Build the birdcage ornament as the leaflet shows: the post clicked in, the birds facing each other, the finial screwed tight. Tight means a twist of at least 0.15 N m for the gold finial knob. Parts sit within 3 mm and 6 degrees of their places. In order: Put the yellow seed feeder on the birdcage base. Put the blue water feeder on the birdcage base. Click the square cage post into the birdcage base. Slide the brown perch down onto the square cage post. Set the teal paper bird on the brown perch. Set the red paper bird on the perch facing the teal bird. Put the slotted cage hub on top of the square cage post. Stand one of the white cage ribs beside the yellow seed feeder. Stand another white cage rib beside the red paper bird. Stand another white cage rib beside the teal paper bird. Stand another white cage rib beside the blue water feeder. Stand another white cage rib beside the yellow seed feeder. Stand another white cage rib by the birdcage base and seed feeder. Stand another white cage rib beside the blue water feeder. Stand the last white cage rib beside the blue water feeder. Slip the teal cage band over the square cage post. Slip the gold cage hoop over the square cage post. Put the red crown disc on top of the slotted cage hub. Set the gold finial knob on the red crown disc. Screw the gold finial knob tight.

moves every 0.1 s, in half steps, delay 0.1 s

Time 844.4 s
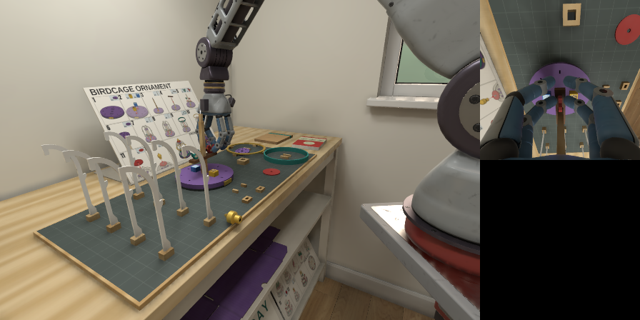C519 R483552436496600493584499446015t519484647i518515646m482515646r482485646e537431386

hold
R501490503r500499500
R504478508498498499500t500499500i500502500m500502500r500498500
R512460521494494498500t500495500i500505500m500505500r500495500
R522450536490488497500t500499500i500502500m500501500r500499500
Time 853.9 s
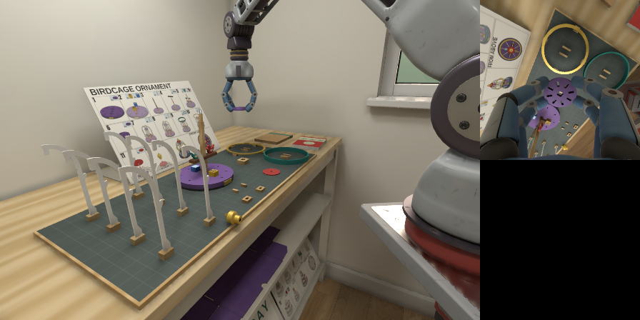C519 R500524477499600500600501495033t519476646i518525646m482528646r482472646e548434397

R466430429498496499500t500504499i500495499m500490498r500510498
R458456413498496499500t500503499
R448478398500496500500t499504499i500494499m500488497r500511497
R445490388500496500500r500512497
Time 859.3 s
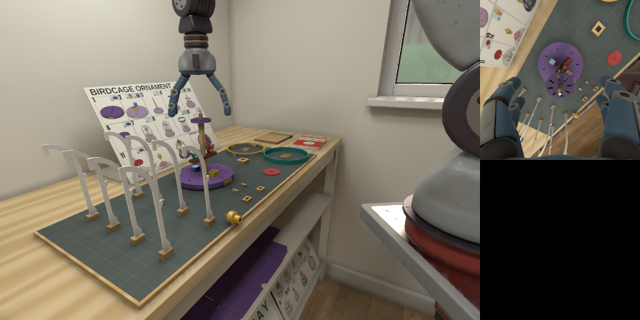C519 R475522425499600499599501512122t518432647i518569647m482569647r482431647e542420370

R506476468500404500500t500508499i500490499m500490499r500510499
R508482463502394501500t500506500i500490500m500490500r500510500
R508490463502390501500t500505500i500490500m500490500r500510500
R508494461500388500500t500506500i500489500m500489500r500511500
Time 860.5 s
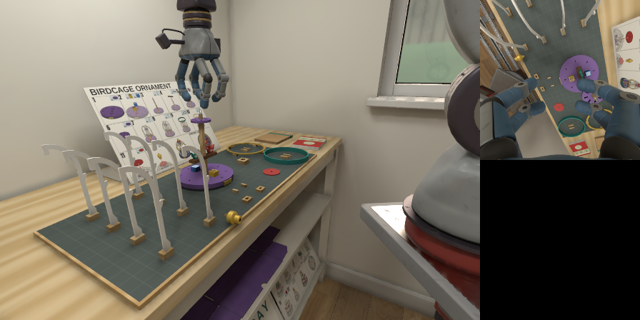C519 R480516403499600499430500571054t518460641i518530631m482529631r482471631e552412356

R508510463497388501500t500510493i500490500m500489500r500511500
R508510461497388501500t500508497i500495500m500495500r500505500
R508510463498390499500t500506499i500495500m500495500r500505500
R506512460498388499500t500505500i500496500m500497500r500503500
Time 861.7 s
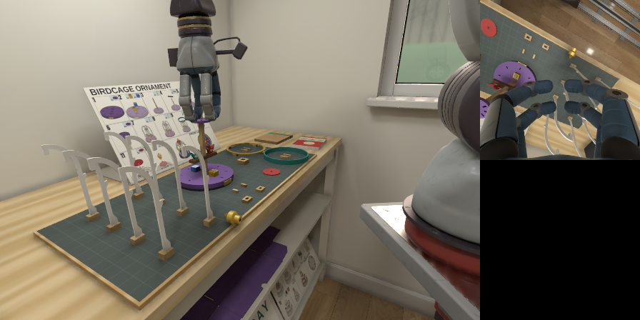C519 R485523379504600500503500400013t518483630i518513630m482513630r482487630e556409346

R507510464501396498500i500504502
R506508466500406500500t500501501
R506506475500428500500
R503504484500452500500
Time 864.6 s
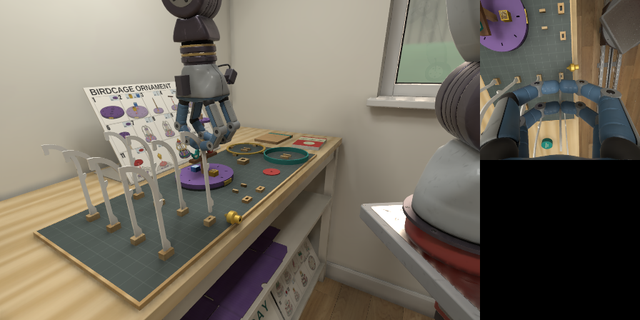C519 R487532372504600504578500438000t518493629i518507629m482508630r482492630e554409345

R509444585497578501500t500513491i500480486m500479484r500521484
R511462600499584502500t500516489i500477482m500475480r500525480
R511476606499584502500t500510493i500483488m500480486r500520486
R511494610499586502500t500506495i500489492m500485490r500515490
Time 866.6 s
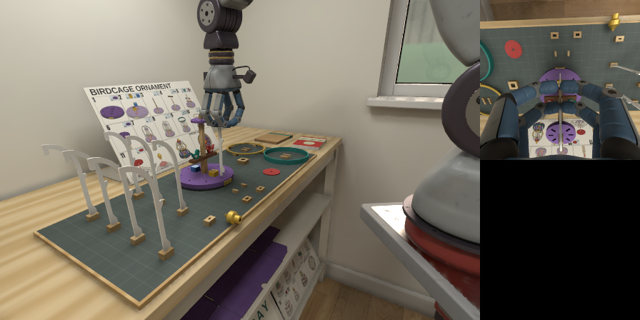C519 R491534415500600500446500416003t518490629i518509629m482508630r482492630e550415364

R500508500t500517488i500476481m500474478r500526478
R500510500t500513491i500481485m500475480r500525480
Rt500508494i500486490m500480485r500520485
Rt500504497i500491494m500485490r500515490
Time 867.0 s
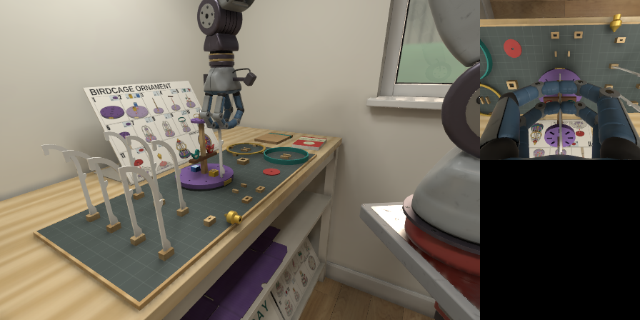C519 R491535415500600500447500415000t518494627i518505627m482507630r482493630e549415365

Rt500499500i500497498m500491495r500510495
Rt500496502i500504502m500497499r500503499
Rt500495502i500505502m500498499r500502499
R500496500i500505502
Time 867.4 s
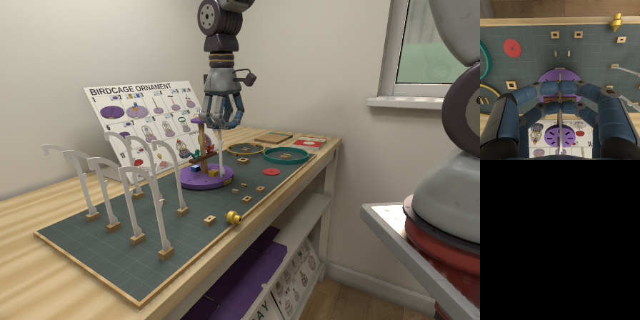C519 R491535415499600500447500415000t518491628i518506628m482507630r482493630e549415365

R502490501t500505497i500493496m500489493r500511493
R500490500t500514491i500482487m500479485r500521485
R500496500t500518488i500476481m500474479r500526479
Rt500513492i500482486m500475481r500525481
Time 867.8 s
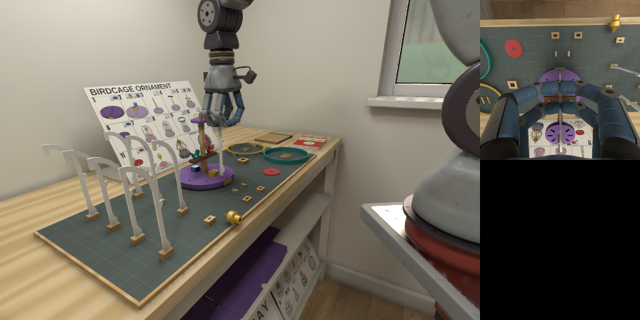C519 R491534415500600500447500415000t518494626i518505626m482507630r482493630e550415364

Rt500508495i500486491m500480486r500520486
Rt500504498i500491495m500485490r500515490
R500500500500504500500t501500500i500497498m500491494r500509494
R500500500500508500500t501495502i500504502m500497498r500503498
R500502500t500495502i500505502m500498499r500502499
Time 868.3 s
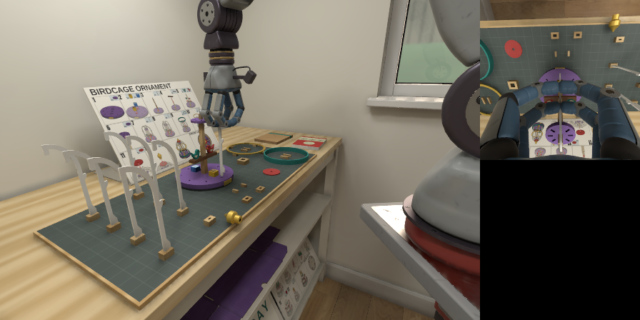C519 R492534415500600500445500416000t518493627i518505627m482507630r482493630e550415364

R500504500
R500508500t500505497i500493496m500489493r500511493
R500508500t500514491i500482487m500479484r500521484
R500506500t500517488i500476481m500474478r500526478
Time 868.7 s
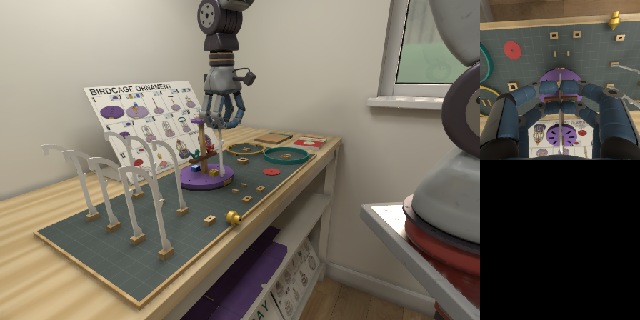C519 R492535415500600500444500417000t518492627i518506627m482507630r482493630e550415365

Rt500512492i500482486m500475480r500525480
Rt500508496i500486491m500480486r500520486
Rt500504498i500492495m500485490r500515490
Rt500499500i500497499m500491495r500509495
R500504500t500495502i500504502m500497498r500503498
R497508501500498500500t500495502i500505502m500498499r500502499
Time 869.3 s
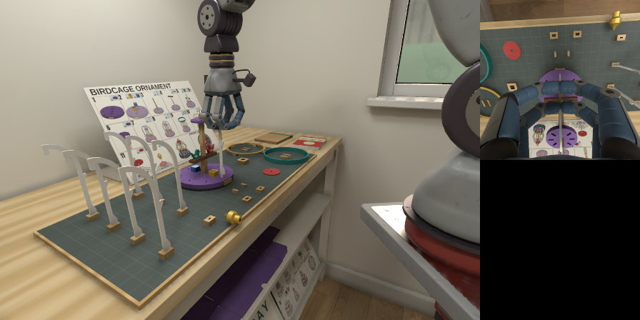C519 R492535415500600500444500417000t518493627i518505627m482507630r482493630e549416365

R497510501t500497502i500505502
R500510500t500505497i500493496m500489493r500511493
R500508500t500514491i500482487m500479485r500521485
R500504500t500518487i500476481m500474478r500526478
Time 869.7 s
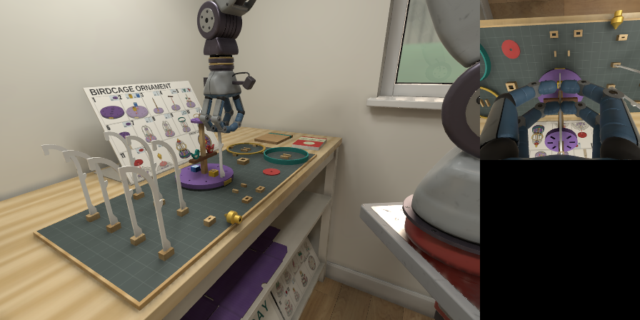C519 R491537415500600500445500417002t518490629i518508628m482507630r482493630e548416366

Rt500513491i500482486m500475480r500525480
Rt500508495i500486491m500480486r500520486
Rt500505497i500490494m500483489r500517489
Rt500501499i500495497m500488492r500512492
Rt500494501i500505501m500498497r500502497
Rt500488504i500514504m500506501r500494501
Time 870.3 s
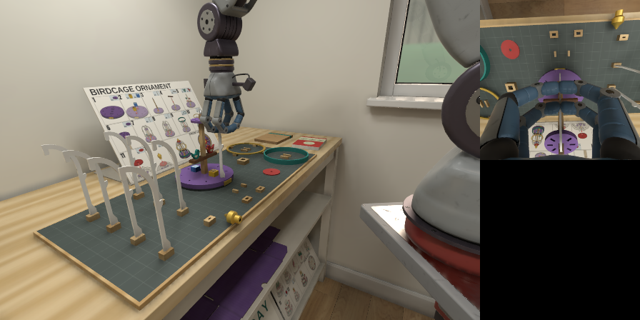C519 R491538415500600500445500417000t518492627i518505626m482507630r482493630e548416366

Rt500488503i500515504m500508501r500492501
Rt501493503i500510504m500509502r500491502
Rt501499501i500503501m500505501r500495501
Rm500501500r500499500
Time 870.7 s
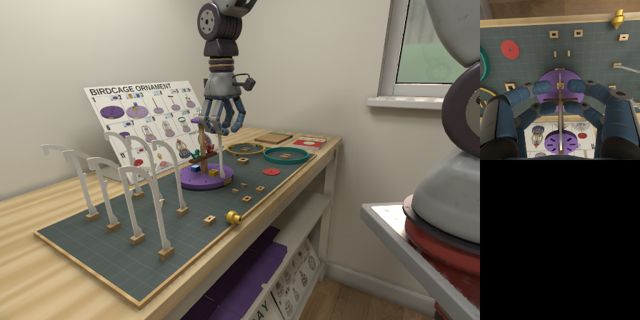C519 R491538415500600500445500417021t518481630i518518631m482515631r482485631e548416366

Rt500502500i500498500
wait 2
R505492497t500501500i500499500
R509482492i500499500
R514468483500492500500t500501500
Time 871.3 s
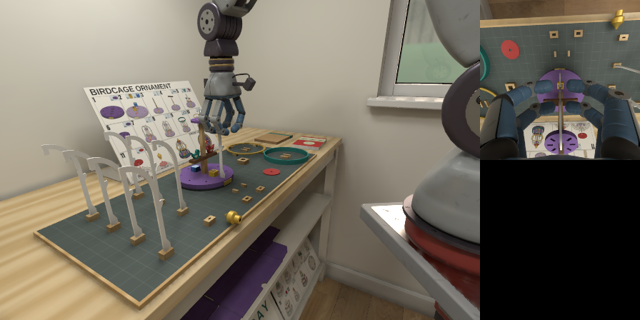C519 R492537415500600500445500417017t518483631i518517631m482515631r482485631e549416366

R511458472498480499500t500501500i500499500
R497458455498458499500t500501500i500499500
R476466442499434497500
R456478432501412496500
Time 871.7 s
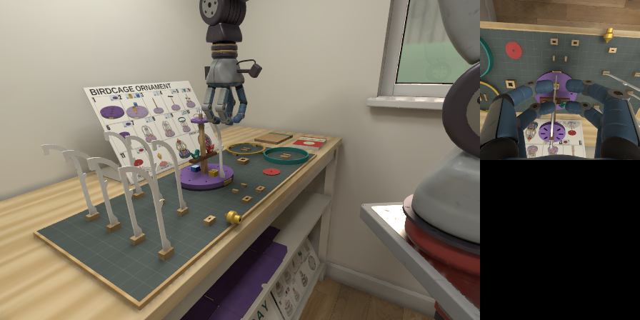C519 R493530409500600499458499409015t518484631i518516631m482515631r482485631e554412360

R444488426501398496500
R439494422499390496500
R439496422499390496500
R441496427501398498500
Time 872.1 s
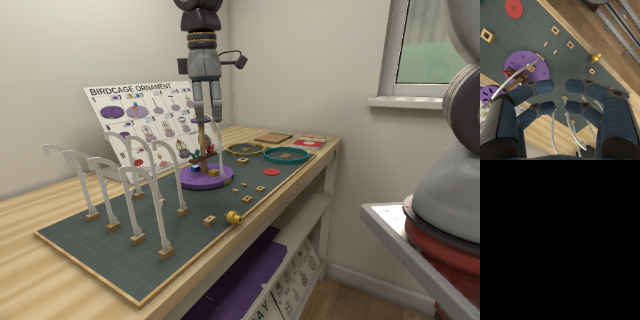C519 R481526392503600501535500406014t518485631i518515631m482515631r482485631e549412352

R447496435503408499500
R462496453501432498500
R476498469500456500500
R490498486499478502500
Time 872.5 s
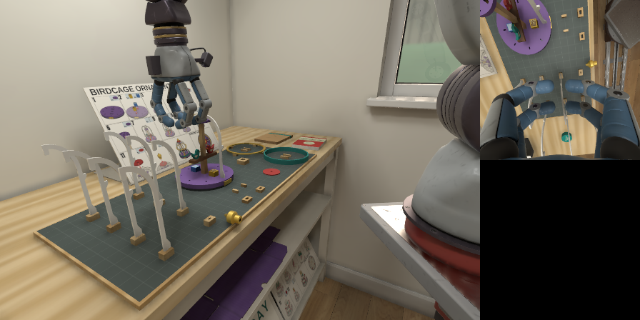C519 R472525381503600504579500438014t518485631i518515631m482515631r482485631e546413349

R495500494
hold
hold
R500508500
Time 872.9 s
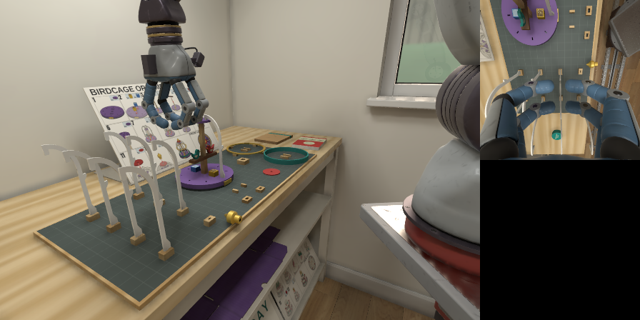C519 R471525379502600505584500446014t518485631i518515631m482515631r482485631e545413348

R500518500
R500536500501502498500
R503546499
R501552498
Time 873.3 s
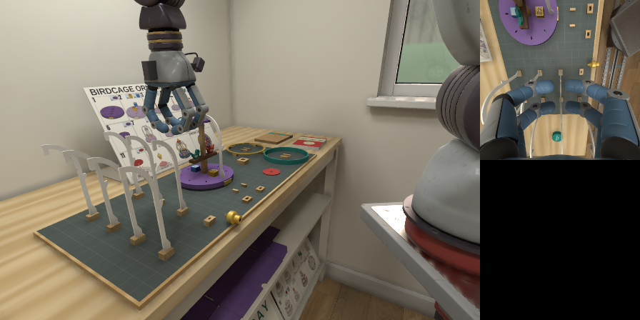C519 R471529379503600505584500446014t518485631i518515631m482515631r482485631e544414349

R500544500t500502500i500498500m500498500r500502500
R499532502t500505500i500495500m500495500r500505500
R500518500
Rt500504500i500495500m500495500r500505500
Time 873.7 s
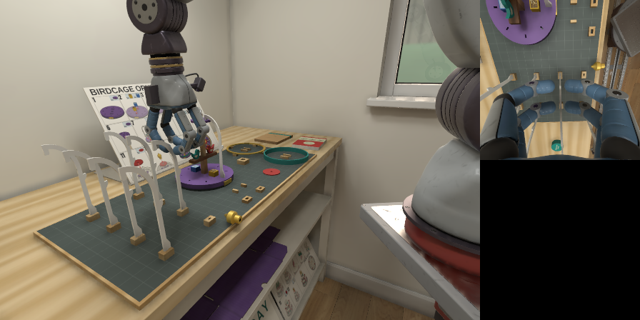C519 R471538379503600505584500445011t519487631i518514631m482514631r482486631e539416351

Rt500504500i500495500m500495500r500505500
Ri500495500m500495500r500505500
Rt500504500i500495500m500495500r500505500
Rt500502500i500499500m500499500r500501500
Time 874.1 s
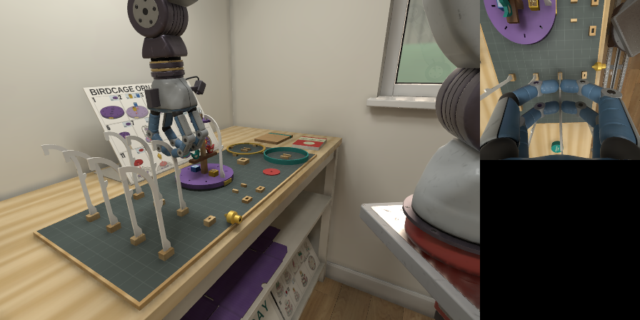C519 R471539379503600505584500445000t519492631i518508631m482508631r482492631e538417351

R500496500t500504497i500493496m500492495r500508495
R502488501t500500498i500498498m500496497r500504497
R506476502500508500500i500498498
R512466502500522500500m500497498r500503498
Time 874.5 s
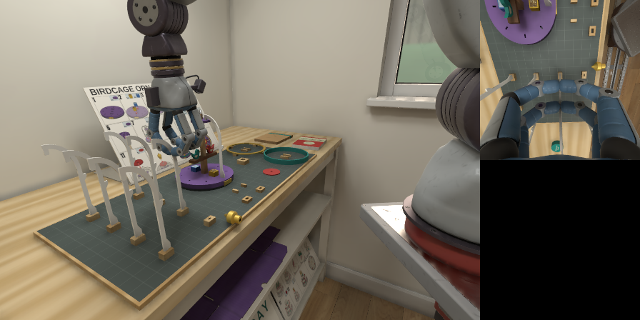C519 R471538379503600505584500445000t519493630i518506630m482507631r482493631e539416350

R523458501500544500500
R535452503500568500500
R545450504500588500500
R553450504500600500500
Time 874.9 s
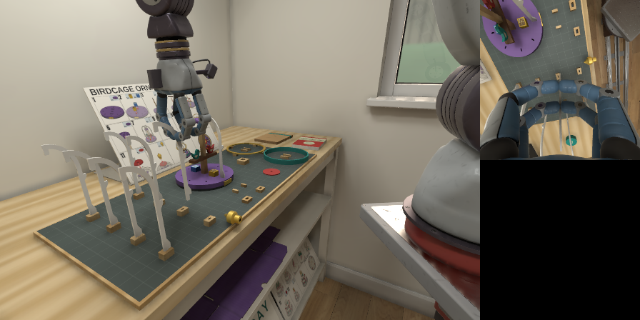C519 R475530379504600504564500423000t519492630i518506630m482508631r482492631e546413349

R556450503497606501500
R556448503497608501500
R555448505500608500500
R555450505501606498500
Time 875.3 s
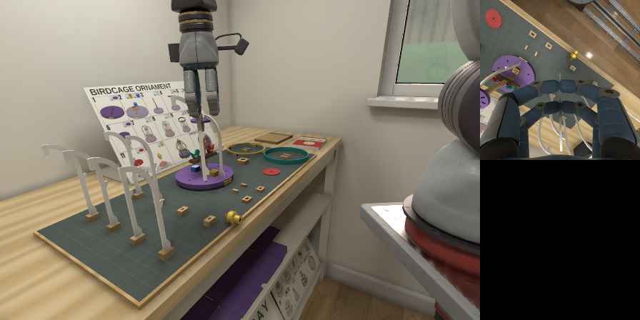C519 R488518380504600499486500401000t519492630i518506630m482508631r482492631e562407345

R555450505500606500500
R554452509500608500500
R548460519500608500500
R540472533500608500500
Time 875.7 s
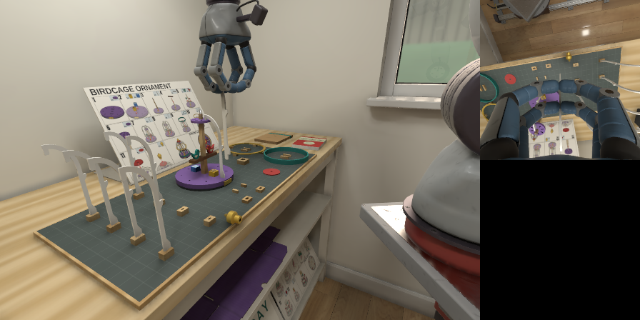C519 R498509381502600497428499431000t519492630i518506630m482508631r482492631e572405341

R531484549501608498500
R525492562501606498500
R520498571501606498500
R519498573500608500500
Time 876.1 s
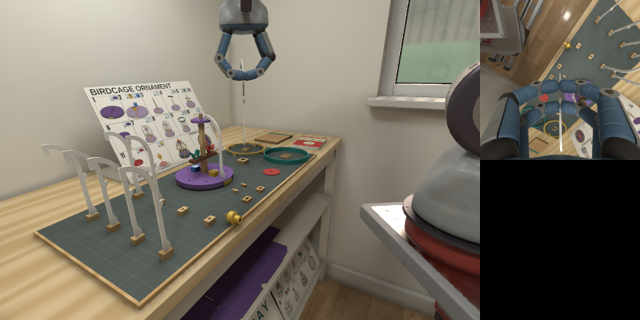C519 R505504391500600496400500501000t519492630i518506630m482508631r482492631e575405341

R517502572502608501500
R517500572503606499500
R519500573503606499500
R517500572501608498500
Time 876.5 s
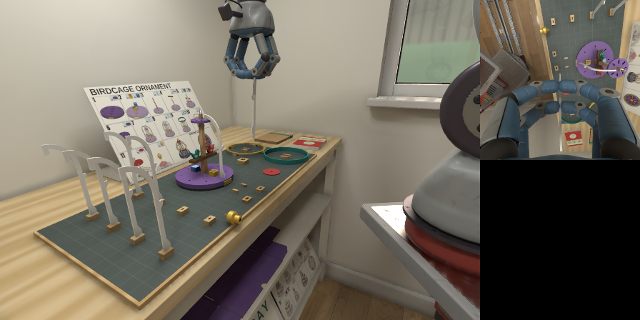C519 R508504406497600498428500570000t519492630i518506630m482508631r482492631e573405346

R516502570501608498500
R508508568501608498500
R496516560503606499500
R480526550501606498500
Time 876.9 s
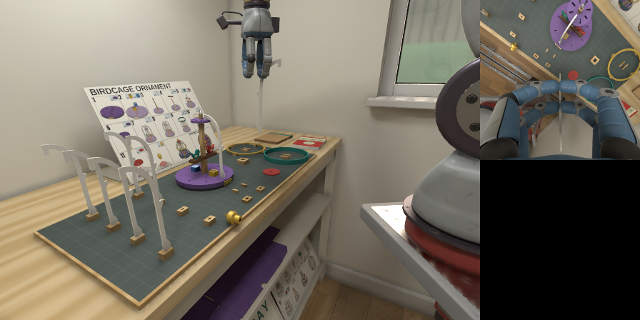C519 R511505422498600500507501600000t519492630i518506630m482508631r482492631e568408355

R467536540501608498500
R456544534501608498500
R451548531501608498500
R450548533500608500500
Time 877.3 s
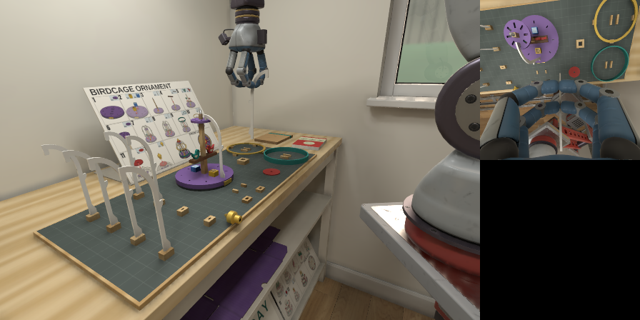C519 R505512430499600501567500574000t519492630i518506630m482508631r482492631e562411362

R451548531500608500500
R451548531500606500500
R451548531500604500500
R455548530500600500500
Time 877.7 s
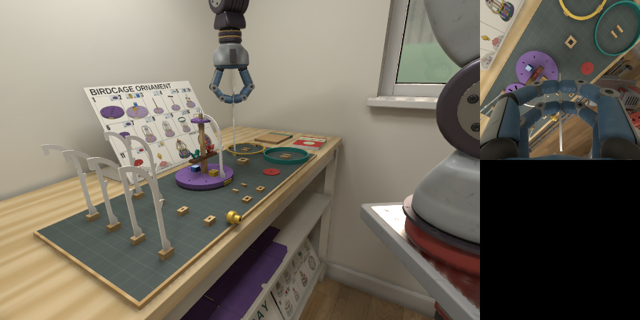C519 R494523437500600500600500497000t519492630i518506630m482508631r482492631e549419374

R464544522500582500500
R472538516500560500500
R484528510502536501500
R492520504502516501500
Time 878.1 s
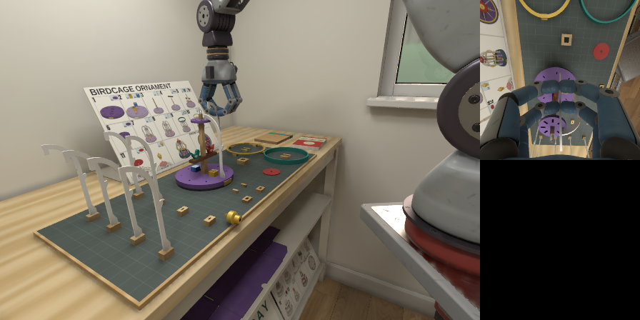C519 R487531441501600500587499450000t519492630i518506630m482508631r482492631e544424379

hold
hold
R500500500
hold
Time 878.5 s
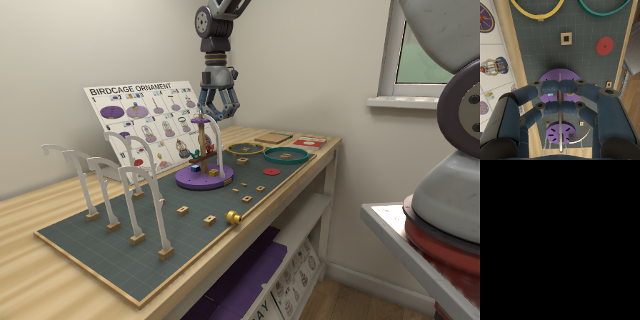C519 R486534441500600500583500444000t519492630i518506630m482508631r482492631e543425380

hold
R500500500500502500500
R498502499
R498506499
R498508499
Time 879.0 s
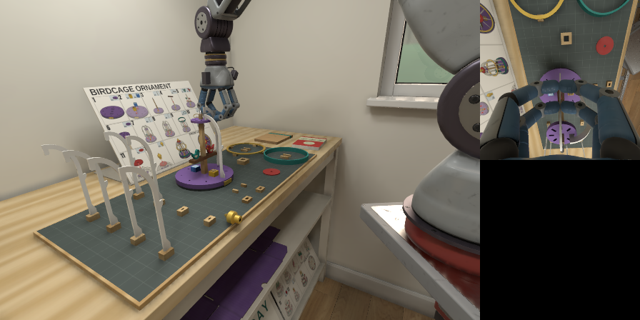C519 R486534441500600500582500443000t519492630i518506630m482508631r482492631e543425380

R500508500
R500508500
R500506500
hold
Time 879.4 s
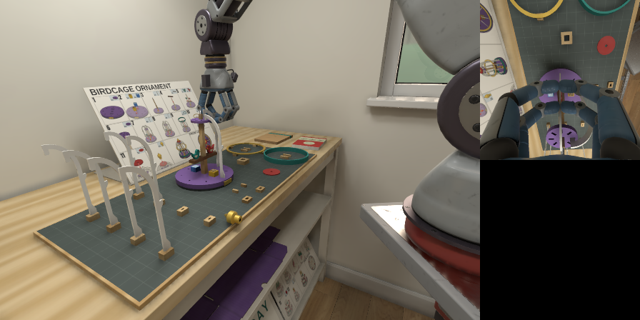C519 R486536441500600500582500443000t519492630i518506630m482508631r482492631e542426381

hold
R501502503
R503506503500498500500
R501510503
R500510500500498500500
